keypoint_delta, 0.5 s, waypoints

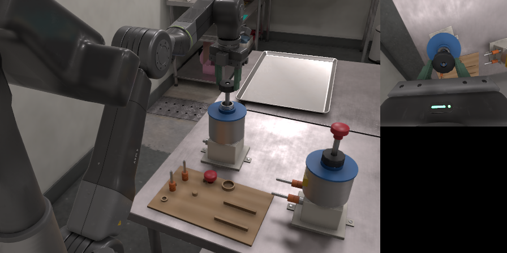R 100 505 1005, 0 100 0, 80 0 -60, 54. Base. Camera 791, -2 55 84, 100 4 0

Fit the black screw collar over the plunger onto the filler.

R500514499508500495493500507 B500500500
